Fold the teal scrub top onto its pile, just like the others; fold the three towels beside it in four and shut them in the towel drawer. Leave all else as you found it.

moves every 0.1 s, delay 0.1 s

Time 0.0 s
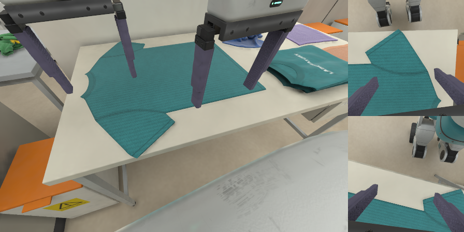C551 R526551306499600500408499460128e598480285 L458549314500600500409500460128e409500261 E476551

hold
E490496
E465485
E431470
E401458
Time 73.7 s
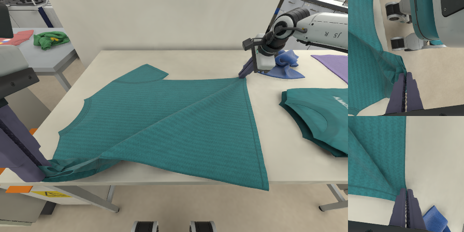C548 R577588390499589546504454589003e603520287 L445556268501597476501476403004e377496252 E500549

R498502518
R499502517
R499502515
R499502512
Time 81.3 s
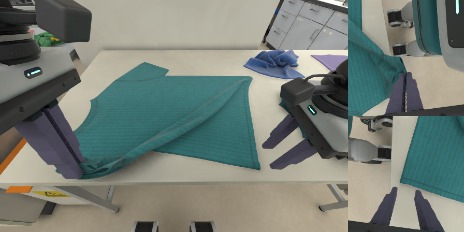C548 R557579286500600500508500600040e626511255 L458558270501597476501476403004e388488260 E500549

R491506499501504500500
R489507499501504500500
R489507499502504500500
R490508499502504501500
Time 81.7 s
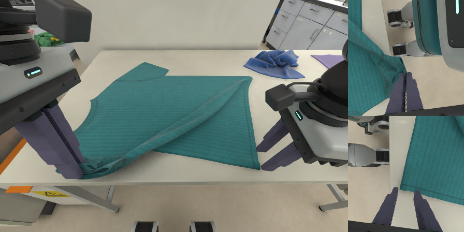C548 R554582286500600502513498599036e624510258 L458558270500597476501476403004e388488260 E500549

R492508499501503501500
R495507499
R497507499500501500500
R499508500
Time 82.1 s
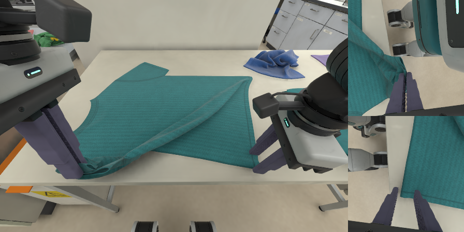C548 R550586285500600503517497598036e622509261 L458558270500597476501476403004e388488260 E500549

R500508500
R500507499
R500507499
R500505500
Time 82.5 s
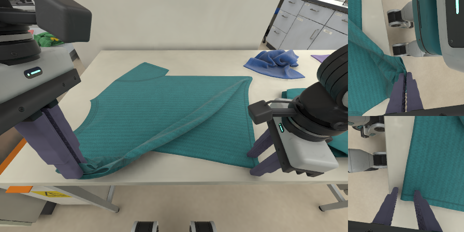C548 R550589285500600503518497598036e622511262 L458558270501597476501476403004e388488260 E500549

R500503500
hold
R500501500
hold
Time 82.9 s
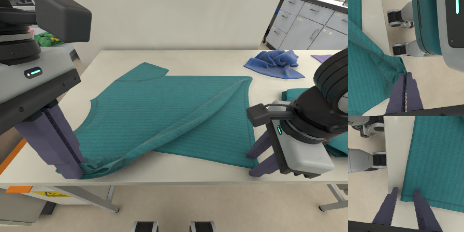C548 R550590285500600504518497598036e622511262 L458558270501597476501476403004e388488260 E500549

hold
R500501501500500500488e500497499
R500501503
R501501504
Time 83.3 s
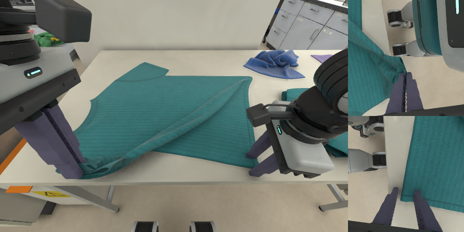C548 R550590285500600504518496598035e622510262 L458558270501597476501476403004e388488260 E500549

R501501503
hold
hold
hold
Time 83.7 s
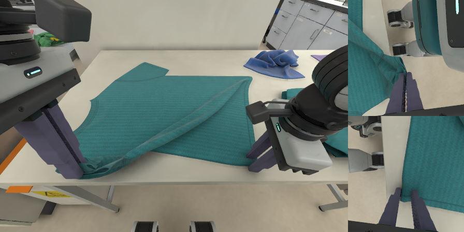C548 R551589286500600504518496598024e622510262 L458558270501597476501476403004e388488260 E500549

R501501502500500500490
R501501503
R501501503
R501501503
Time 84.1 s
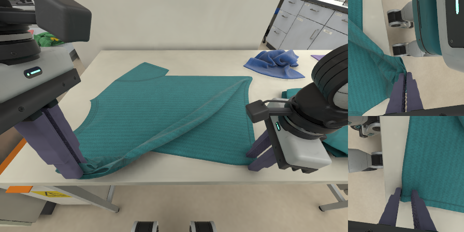C548 R551589287500600504518496598021e622510262 L458558270501597476501476403004e388488260 E500549

hold
R500501500500500500497
hold
hold
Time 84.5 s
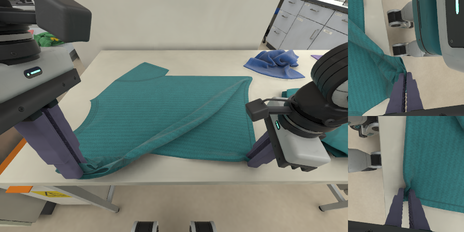C548 R551589288500600504518496598012e622510262 L458558270501597476501476403004e388488260 E500549

hold
hold
R500501500500500500489
R501501501
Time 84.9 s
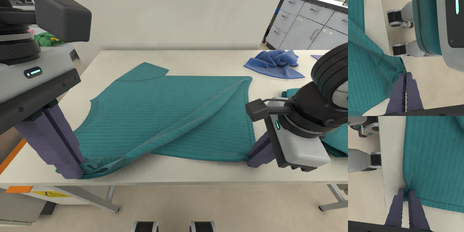C548 R551589288500600504518496598003e622510262 L458558270501597476501476403004e388488260 E500549

R501502503
R501502503
R501502503
hold
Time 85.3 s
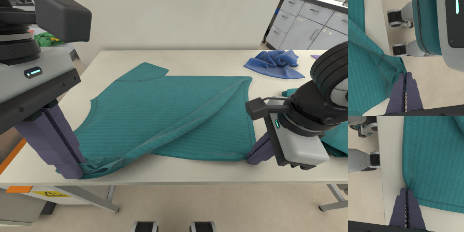C548 R551589288500600504518496598003e622510263 L458558270501597476501476403004e388488260 E500549

hold
hold
R501500500499500500500
R502499499499499500500
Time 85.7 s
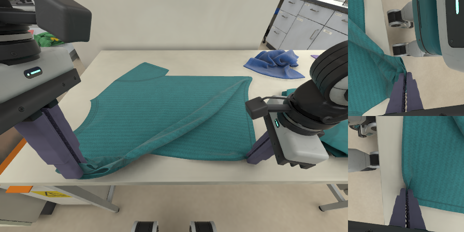C548 R551589289500600504518496598003e622511263 L458558270501597476501476403004e388488260 E500549

R503497498499499500500
R504494497499499500500
R506492496499499500500
R508491495498498500500
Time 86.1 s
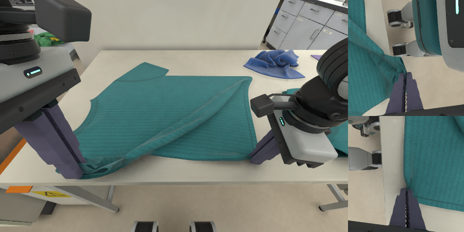C548 R553587288499600502516498599003e623511261 L458558270501597476501476403004e388488260 E500549

R511492494498498500500
R513493493498498499500
R515494492498497499500
R517495492497497500500
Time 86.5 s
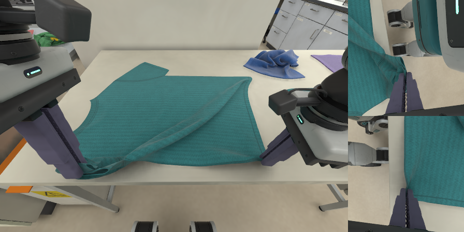C548 R558584285500600500513500599003e626513256 L458558270501597476501476403004e388488260 E500549

R519497492497498500500
R520498491497498499500
R521498490498497499500
R522499491498497500500
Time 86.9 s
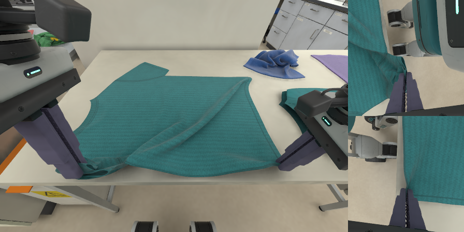C548 R566583281500600496509504599003e631519248 L458558270501597476501476403004e388488260 E500549

R522500491498497500500
R521501492498497499500
R520501492498497499500
R520501492498498500500
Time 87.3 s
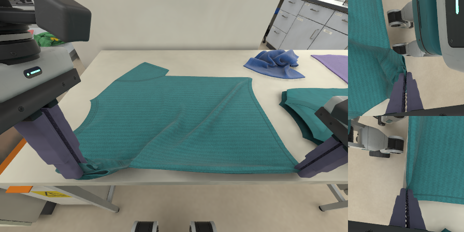C548 R575583277500600493504507600003e635527238 L458558270501597476501476403004e388488260 E500549

R518501493498498500500
R516501494498498499500
R514502495
R512502495499499499500
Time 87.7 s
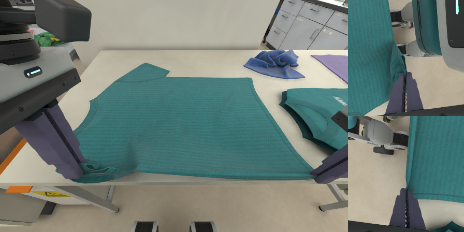C548 R583583274499600491501509600003e636534230 L459558270501597476501476403004e388488260 E500549

R508501496499499499500
R505500499499499499500
R503500500
hold
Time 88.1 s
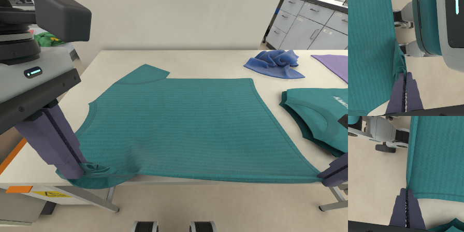C548 R586583273500599489500511599003e636536228 L459558270501597476501476403004e388488260 E500549

hold
hold
hold
hold
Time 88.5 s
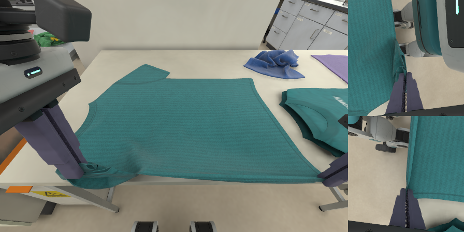C548 R586583273500599489500511599003e636536228 L459558270501597476501476403004e388488260 E500549

hold
hold
hold
R500500500499500500500 L500500500
